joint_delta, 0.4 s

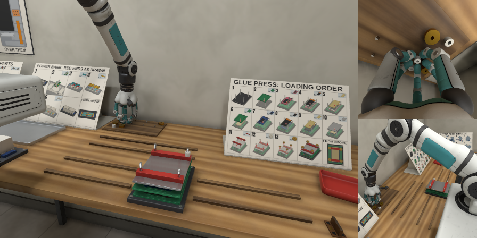R joints 6 57 84 9 37 -83, 676 -36 26, 5 9 -99, 35 93 11, 23, tips 0 -19 147, 19 -6 146, 12 16 147, -12 16 146, -19 -6 146. Torso joints 737. Base. Camera -199 -474 361, 93 19 -32, 21 -98 4

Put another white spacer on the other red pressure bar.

R484507487430521571499t500500500i500500500m500500500r500500500l500500500 B500500500
